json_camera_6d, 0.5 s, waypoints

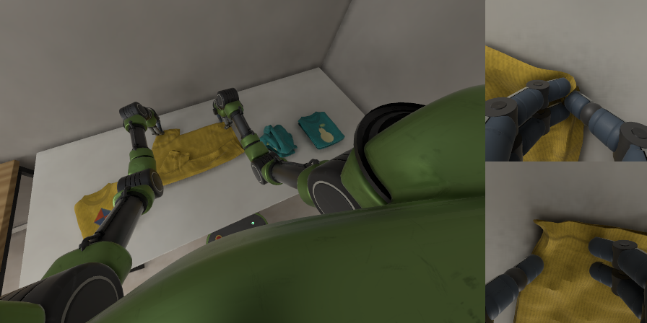R -106 -218 916, 2 45 89, 66 66 -35, 38, tips 0 -28 146, 12 27 147, -12 27 147. L -459 -167 902, 0 43 90, -11 -90 43, 0, tips 0 7 146, 12 -5 147, -12 -3 148. Base. Camera 764, 0 -43 -90
{"right": {"position": [-0.106, -0.218, 0.916], "rotation": [0.749, -0.598, 0.285, 0.662, 0.664, -0.346], "gripper": 0.038, "thumb": [0.000, -0.028, 0.146], "index": [0.012, 0.027, 0.147], "middle": [-0.012, 0.027, 0.147]}, "left": {"position": [-0.459, -0.167, 0.902], "rotation": [-0.994, 0.101, -0.051, -0.113, -0.897, 0.426], "gripper": 0.000, "thumb": [0.000, 0.007, 0.146], "index": [0.012, -0.005, 0.147], "middle": [-0.012, -0.003, 0.148]}, "base": [0.000, 0.000, 0.000]}

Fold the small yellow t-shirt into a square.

{"right": {"position": [-0.106, -0.214, 0.927], "rotation": [0.749, -0.598, 0.285, 0.662, 0.664, -0.347], "gripper": 0.037, "thumb": [0.000, -0.028, 0.145], "index": [0.012, 0.027, 0.147], "middle": [-0.012, 0.027, 0.147]}, "left": {"position": [-0.459, -0.167, 0.903], "rotation": [-0.994, 0.100, -0.052, -0.113, -0.898, 0.426], "gripper": 0.000, "thumb": [0.000, -0.021, 0.129], "index": [0.012, 0.017, 0.136], "middle": [-0.012, 0.020, 0.135]}, "base": [0.000, 0.000, 0.000]}
